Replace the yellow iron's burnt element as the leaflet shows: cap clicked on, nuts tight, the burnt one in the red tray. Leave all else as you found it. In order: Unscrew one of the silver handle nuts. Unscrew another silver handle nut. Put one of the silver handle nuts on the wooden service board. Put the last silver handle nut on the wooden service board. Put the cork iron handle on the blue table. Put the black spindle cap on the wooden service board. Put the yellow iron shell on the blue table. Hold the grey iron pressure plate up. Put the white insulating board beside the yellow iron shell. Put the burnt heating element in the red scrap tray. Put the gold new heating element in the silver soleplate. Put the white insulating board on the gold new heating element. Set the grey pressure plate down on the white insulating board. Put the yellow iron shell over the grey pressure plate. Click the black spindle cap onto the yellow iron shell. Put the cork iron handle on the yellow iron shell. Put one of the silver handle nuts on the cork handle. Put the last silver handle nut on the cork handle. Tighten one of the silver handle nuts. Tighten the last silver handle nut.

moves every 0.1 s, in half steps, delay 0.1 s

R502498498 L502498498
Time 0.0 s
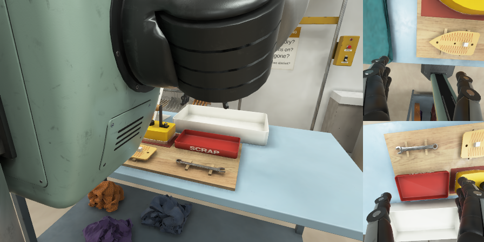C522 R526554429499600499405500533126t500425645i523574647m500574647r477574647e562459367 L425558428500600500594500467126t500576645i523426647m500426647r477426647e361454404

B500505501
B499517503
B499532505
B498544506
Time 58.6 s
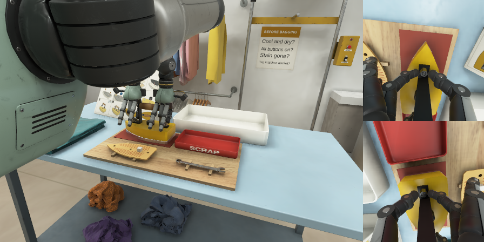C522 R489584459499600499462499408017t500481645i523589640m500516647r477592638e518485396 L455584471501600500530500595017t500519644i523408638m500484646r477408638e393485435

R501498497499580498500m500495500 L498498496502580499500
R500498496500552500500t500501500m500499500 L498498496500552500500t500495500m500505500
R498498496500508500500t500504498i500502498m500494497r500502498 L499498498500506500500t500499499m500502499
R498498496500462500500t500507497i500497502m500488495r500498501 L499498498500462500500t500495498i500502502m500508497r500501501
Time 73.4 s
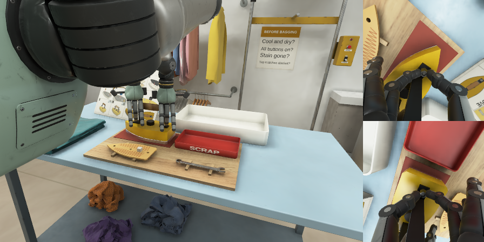C522 R489584459499600499516499401009t500485644i523587641m500511646r477586642e516480396 L455584471501600500475500597008t500515645i523417643m500488646r477412640e392490436

R498498496502566499500i500502499 L498498496500566500500r500501500
R496498497500588500500t500499500 L499498498500588500500t500501500m500499500r500501501
R499500498498564501500t500499500m500501500 L499498498500564500500t500501500r500499500
R499500498499524498500t500498500m500501500 L498498496502524499500t500503500m500498500
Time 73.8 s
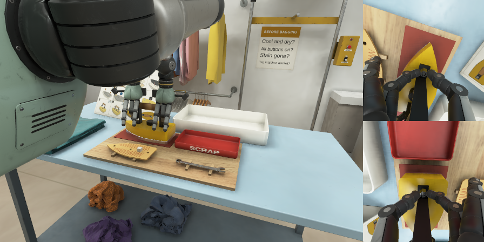C522 R489584459499600499480499402012t500484644i523589640m500513647r477586642e518484396 L455583471501600500511500599011t500516645i523415642m500487646r477413641e393487436

Lm500498499
hold
R499498498500506500500t500501501i500514489m500498500r500516487 L499498498500508500500t500498500i500483488m500502500r500487489
R499498498500546500500t500504500m500495500 L501498497500546500500t500495500m500503501r500486488
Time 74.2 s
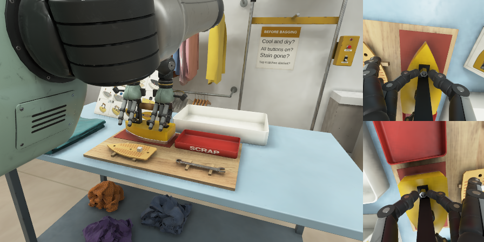C522 R489584459500600499461499408015t500482644i523589640m500514647r477586642e518485396 L455583471502600500530499595016t500519645i523415641m500485646r477412641e392486436

R500498496500582500500 L501498497500580500500
R500498496500568500500t500505500m500500499e501514502 L499498498501568502500t500495500m500505500
R501498497500532500500t500503499i500501499m500494498r500506495 L496498497500532500500t500498499m500504498e511490495
R499498498500484500500t500506497i500498502m500489495r500502498 L496498497500484500500t500496498i500501501m500509496r500496497
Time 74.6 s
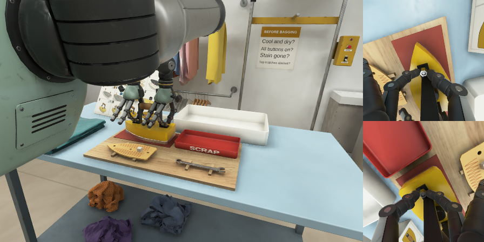C522 R489584459499600499427498432011t500484645i523602630m500513647r477597634e519487396 L455583471501600500567499575012t500515645i523398630m500486647r477403634e394483435

R498498496500444500500t500508496i500494505m500484493r500498502 L497498499500444500500t500492496i500505504m500514493r500501500
R499498498500420500500i500494505r500493505 L499500498500420500500t500490496i500508506m500514494r500504503
R499498498500408500500t500509497i500493505 L499498498500408500500i500507506r500506505
R499496498501400502500i500494505m500486494r500494505 L499498498499400498500i500506505r500507505
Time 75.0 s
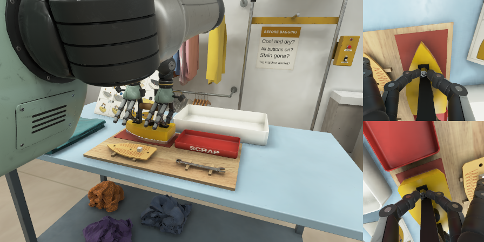C522 R489584459499600498452498412009t500485644i523598633m500511646r477597634e518485396 L455583471501600500540500592009t500515645i523403634m500488646r477403634e393485435

R499496498501400502500i500493505r500493504 L499498498499400498500i500507505r500507505
R499496498500434500500i500493504r500493504 L499496498500434500500r500506504
Ri500494504r500494504 Li500503502r500506504
Ri500494503r500493504 L498498496i500504502r500505503
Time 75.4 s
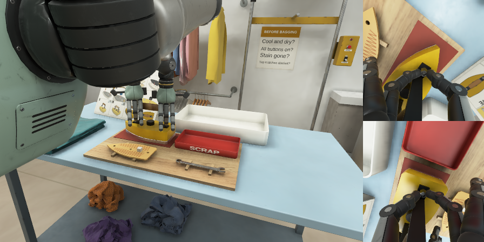C522 R489584459499600498515498401008t500485645i523590639m500511646r477588640e516481396 L455583471501600500476500597008t500514645i523410639m500488646r477411640e392490437

Ri500493504r500493504
R498498496502502499500t500507498i500496502m500489496r500497501 L498498496500502500500t500493497m500510496r500501500
R498498496502516499500t500502499i500502499m500496499r500503499 L498498496500516500500t500498499i500498499m500503499r500499499
R499496498500534500500t500499500i500505497m500501500r500505497 L498498496500534500500t500501500i500497498m500499500r500498499
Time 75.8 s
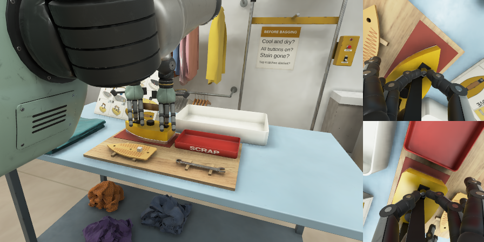C522 R489584459500600499516499401008t500485645i523583643m500511646r477581644e516481396 L455583471501600500475500597008t500514645i523414642m500488646r477416642e392490437

R499498498500566500500r500504498 L498498496500568500500r500498499e512482494
R499498498500590500500t500499500 L498498496502590499500t500501500m500499500
R500500496500564500500t500499500i500501500m500500499 L499498498502564499500t500501500m500499500
R500500496500522500500t500497500m500502500 L499498498t500502500i500499500m500498500
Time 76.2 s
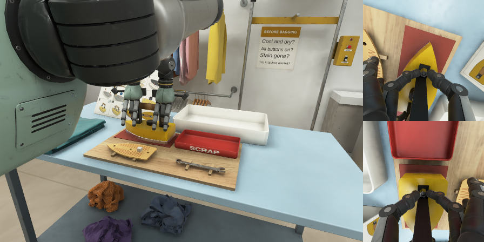C522 R489584459499600499471499404012t500484645i523587640m500514647r477586641e518484396 L455583471502600500520500598012t500516645i523412640m500487646r477413641e393486436

R499498498500504500500 Lm500498500
R499498498m500502500 L496498497500500500500
Ri500502498m500502500r500503498 Li500497498r500495497
R498498496500506500500t500502500i500515488m500498500r500516488 L499498498500508500500t500498500i500487490m500501500r500484488
